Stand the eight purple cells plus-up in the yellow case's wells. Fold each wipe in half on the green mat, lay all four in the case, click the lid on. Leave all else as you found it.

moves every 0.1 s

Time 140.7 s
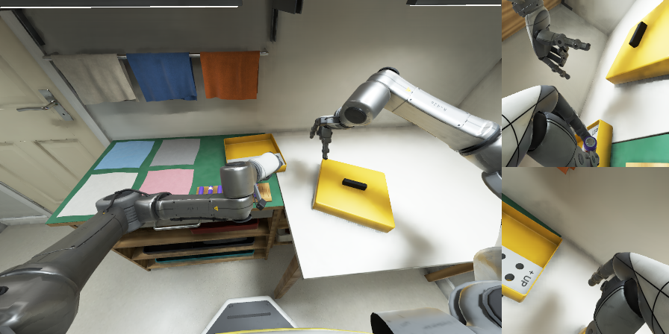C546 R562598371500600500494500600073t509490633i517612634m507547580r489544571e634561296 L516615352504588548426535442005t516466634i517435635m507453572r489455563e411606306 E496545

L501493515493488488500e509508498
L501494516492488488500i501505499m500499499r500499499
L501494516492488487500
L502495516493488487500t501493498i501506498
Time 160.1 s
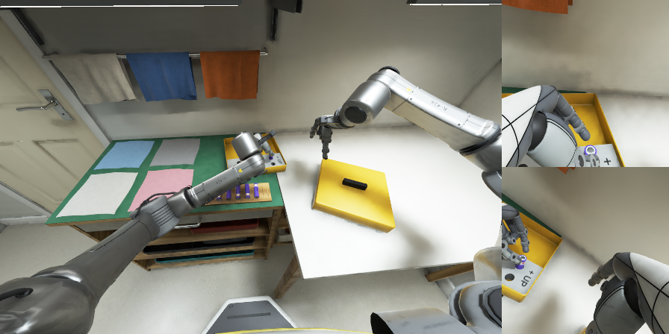C546 R562598371500600500494500600073t509490633i517612634m507547580r489544571e634561296 L521620391561576520531500405011t515469634i516430635m507452579r489457571e430613306 E496545

L495486491500514501500m500501501
L494490490501518501500
L494492490501519501500
L494493489501519501500
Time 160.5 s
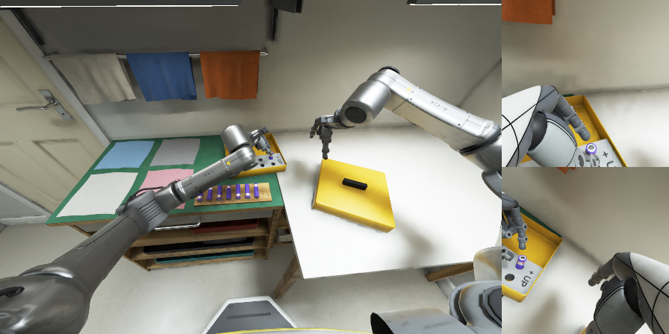C546 R562598371500600500494500600073t509490633i517612634m507547580r489544571e634561296 L519616387563578507509502400011t515469634i516431635m507453580r489457571e422609308 E496545

L494494489500519501500e476481507
L494494489500519501500e477478507
L495493490501519501500
L495493489501519501500
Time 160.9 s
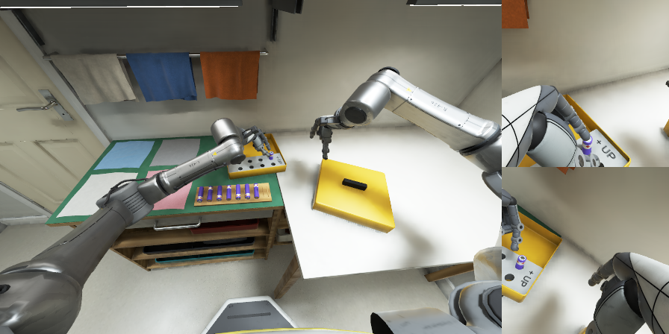C546 R562598371500600500494500600073t509490633i517612634m507547580r489544571e634561296 L518614382561579491483503402011t515469634i516431635m507453580r489457571e413601310 E496545

L495494489501519501500
L495495489500519501500
L495496489500519501500
L494499489501519502500
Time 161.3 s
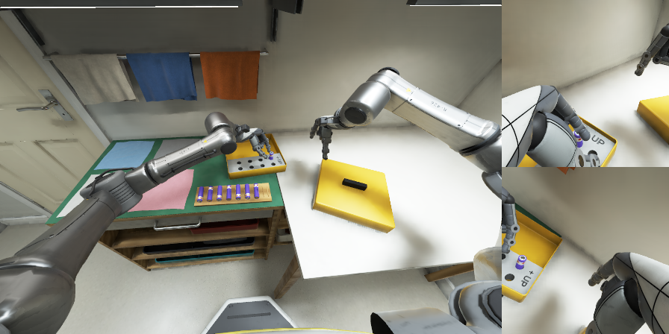C546 R562598371500600500494500600073t509490633i517612634m507547580r489544571e634561296 L516613377555580477457503410011t515469634i516431635m507453580r489457571e407593313 E496545

L493503488501519502500
L492507487500519501500
L493508487500519501500
L493509487501519501500
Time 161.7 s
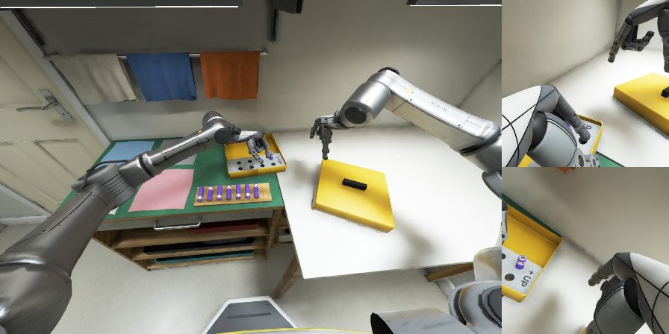C546 R562598371500600500494500600073t509490633i517612634m507547580r489544571e635561296 L513616372545582464434503425011t515469634i516431635m507453580r489457571e406588314 E496545

L493510487501519501500
L493509486501518501500
L494509486500518502500
L494509486500519502500
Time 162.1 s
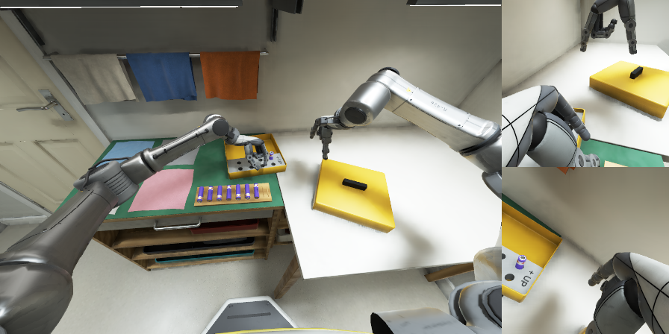C546 R562598371500600500494500600073t509490633i517612634m507547580r489544571e635561296 L510620366533583455417503444011t515469634i516431635m507453580r489457571e408588315 E496545

L494509486501519501500
L493509486501519501500
L493509486501519502500
L494511486501519502500
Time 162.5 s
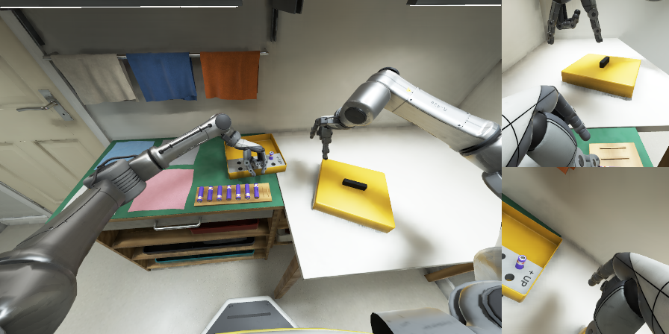C546 R562598371500600500494500600073t509490633i517612634m507547580r489544571e635561296 L507624360518584449405502469011t515469634i516431635m507453580r489457571e412587317 E496545

L495513486500518502500
L497517488500515502500
L498519490501511501500
L500517492501506501500
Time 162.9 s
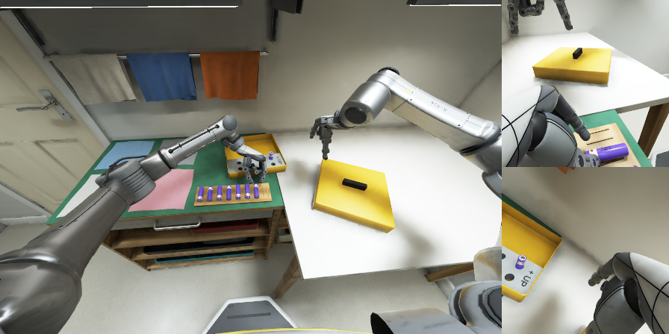C546 R562598371500600500494500600073t509490633i517612634m507547580r489544571e634561296 L505632355505585447400500490011t515469634i516431635m507453580r489457571e417589318 E496545

L499512494500503501500e506502501
L499509496
L499507497
L500505497
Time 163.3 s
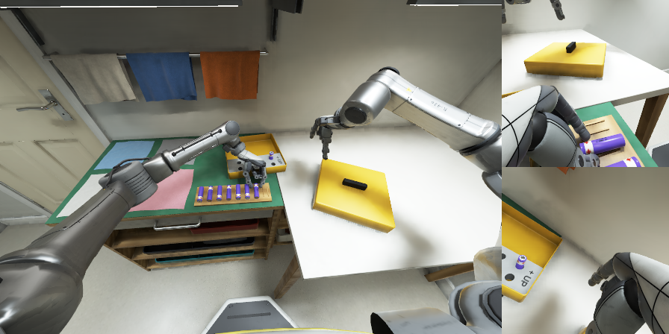C546 R562598370500600500494500600073t509490633i517612634m507547580r489544571e634561296 L505636354503585447400499493011t515469634i516431635m507453580r489457571e418590317 E496545

hold
hold
hold
Lt500499500
hold
hold
hold
hold
hold
hold
hold
Lt500499500
hold
hold
hold
hold
hold
hold
Lt500498500
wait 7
Lt500499499
hold
hold
Lt500501500
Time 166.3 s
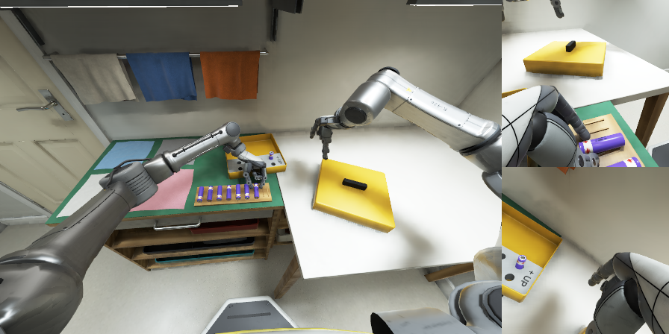C546 R562598371500600500494500600073t509490633i517612634m507547580r489544571e634561296 L505637354503585447400499493009t516468634i516431635m507453580r489457571e418590317 E496545

hold
hold
Lt500501501
hold
hold
hold
hold
Lt500502500
hold
hold
hold
hold
Lt500502501
Lt499503501
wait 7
Lt499504500
hold
hold
L499501499
Lt500501500i500501500
Lt501496500i501504500
R499499499
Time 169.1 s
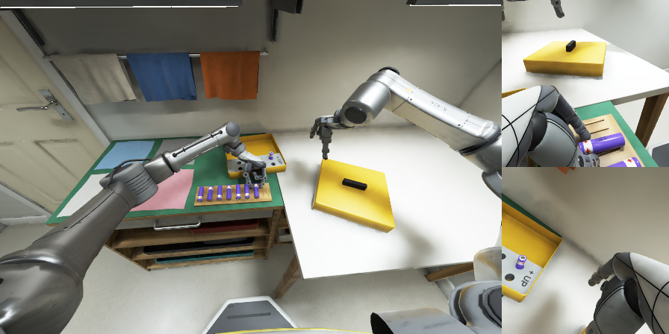C546 R562598371500600500494500600073t509490633i517612634m507547580r489544571e634561296 L505637354503585447400499493009t515468634i517433635m507453580r489457571e419591318 E496545

L499501499i500504500
Lt501496500i500504500
Lt501496500i500505500
Lt501495500i500499500
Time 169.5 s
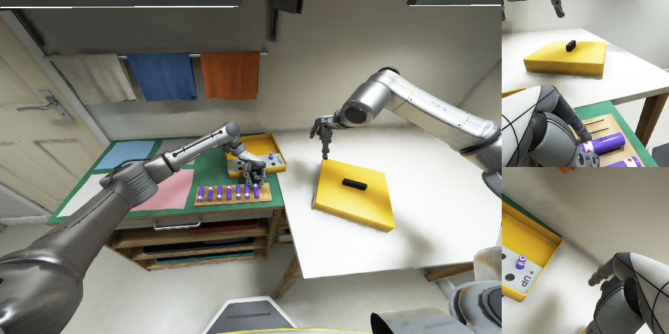C546 R562598371500600500494500600073t509490633i517612634m507547580r489544571e634561296 L505637354503585447400499493007t516467635i517435636m507453580r489457571e419590318 E496545

Lt501495498i501505498
Lt501489497i502511496m500500497r500499497
Lt501485495i502515495r500500497
Lt501486496m500500496r500500497
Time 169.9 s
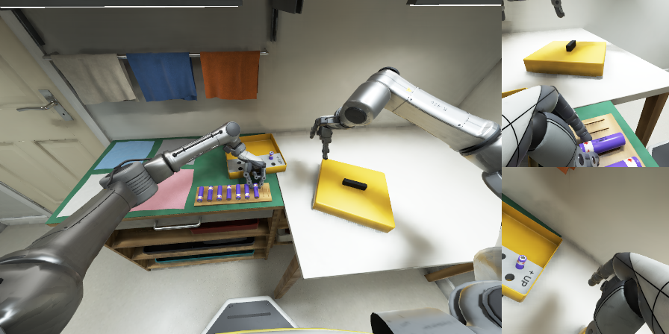C546 R562598371500600500494500600073t509490633i517612634m507547580r489544571e634561296 L505637354503585447400499493005t516466634i517437635m507453578r489456568e419590318 E496545

Lt501486496m500500497r500500497
Lt501486496m500500497r500500497
Lt501486496m500500497r500500497
Lt501486496m500500497r500499497
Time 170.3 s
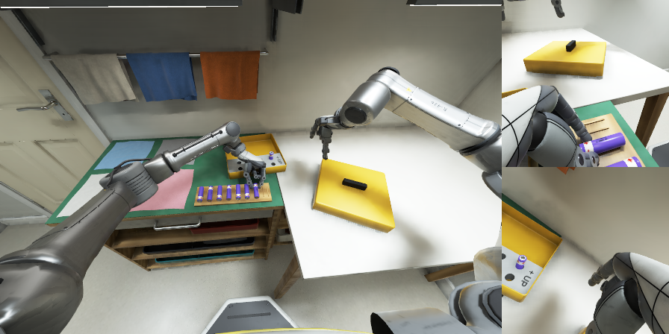C546 R562598371500600500494500600073t509490633i517612634m507547580r489544571e634561296 L505637354503585447400499493005t516466634i517437635m507453574r489456564e419590318 E496545

Lt501486496m500500497r500499497
Lt501486496m500500497r500499497
Lt501486496m500500497r500499498
Lt501486496m500500497
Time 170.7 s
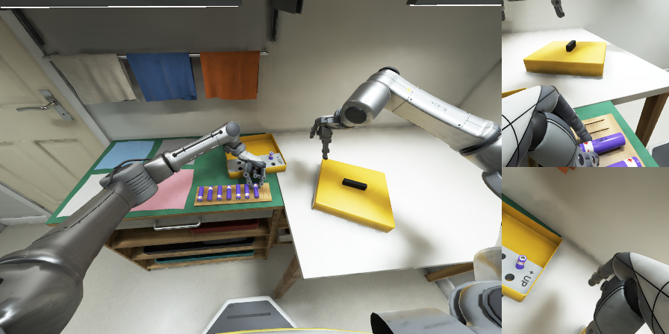C546 R562598371500600500494500600073t509490633i517612634m507547580r489544571e634561296 L505637354503585447400499493005t516466634i517437635m507452569r489455561e419590318 E496545

Lt501486496m500499498r500498499
Lt501486496m500499498
L499498498t501486496
L499492498t501486496
L500484499502501499500t501488497i502511497
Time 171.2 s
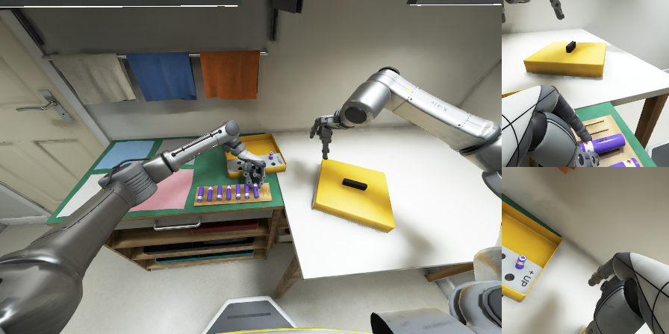C546 R562598370500600500494500600073t509490633i517612634m507547580r489544571e634561296 L505635353503585447400499493006t516466634i517437635m507451568r489453560e418590317 E496545

L500476500506502498500t500492498i501506498
L500474501510504496500t501494498i501505498m500500501r500501501
L499476502514505495500m500500502
L500478503516506495500r500501502
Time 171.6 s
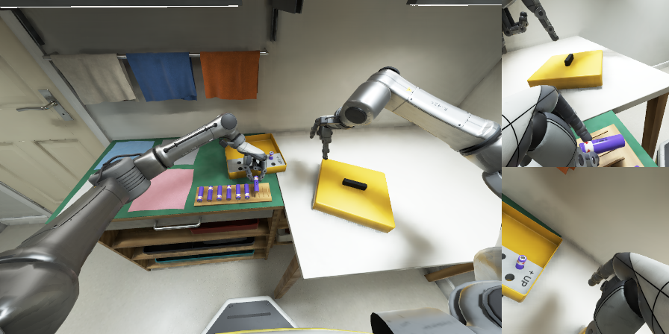C546 R562598370500600500494500600073t509490633i517612634m507547580r489544571e634561296 L505626355505592461400505499006t516466634i517436635m507452569r489454561e414587318 E496545

L500479503517506495500
L500480503517506495500
L500481503517506495500e490493499
L500483504516506495500
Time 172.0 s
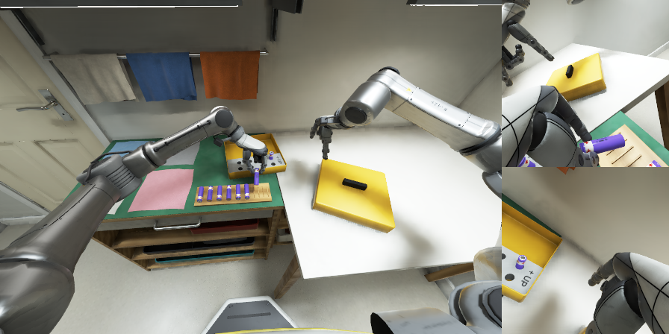C546 R562598370500600500494500600073t509490633i517612634m507547580r489544571e634561296 L506618358509598485401511510006t516466634i517436635m507452569r489454562e410584317 E496545

L500487506516506495500
L500491508517506495500
L500494509517506495500
L500495509517506495500
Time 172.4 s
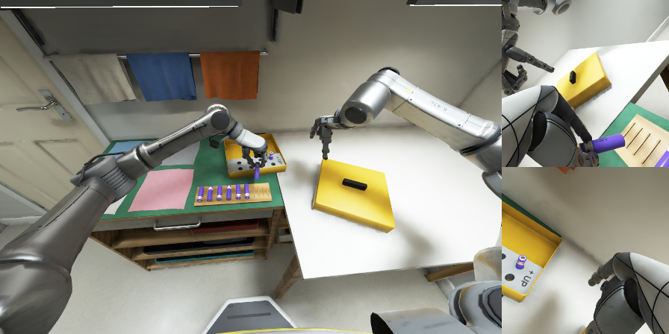C546 R562598370500600500494500600073t509490633i517612634m507547580r489544571e634561296 L507615363516599507403514521006t516466634i517436635m507452569r489454562e407584316 E496545

L500495510517506494500
L500495510517506494500
L500496510517506495500
L500496510517506495500
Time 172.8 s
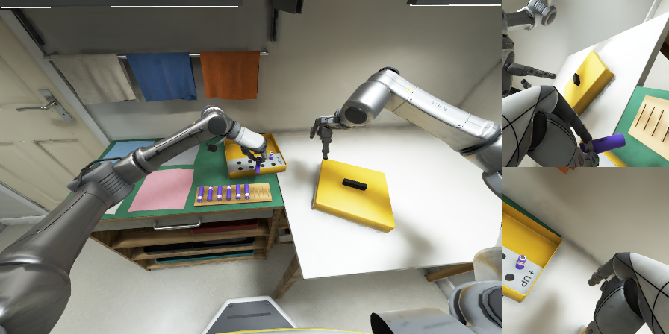C546 R562598370500600500494500600073t509490633i517612634m507547580r489544571e635561296 L508613369525592529407514533006t516466634i517436635m507452569r489454562e405587314 E496545

L500496511517506495500
L500496510517506495500
L500496510517506495500
L500496511517506495500
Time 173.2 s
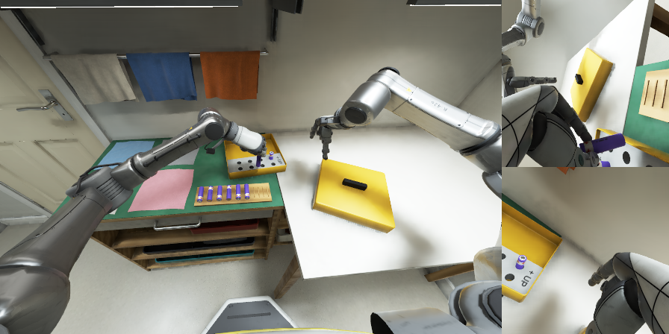C546 R562598371500600500494500600073t509490633i517612634m507547580r489544571e635561296 L508611374534581547411512545006t516466634i517436635m507452569r489454562e403590312 E496545

L500497511517506495500
L501498512517506495500
L501499513517505495500
L501505516517505495500
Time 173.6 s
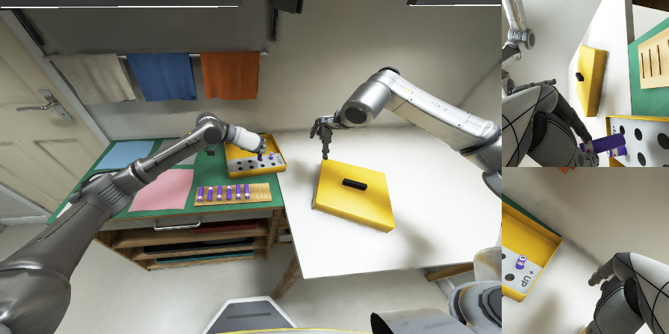C546 R562598371500600500494500600073t509490633i517612634m507547580r489544571e635561296 L509610381544565562416505554006t516466634i517436635m507452569r489454562e402594310 E496545

L501512519516505495500
L501516517512504496500t501493498i501507498m500501501
L500513510507502498500
L499510503503501499500t501492498i501508498m500500499r500500499
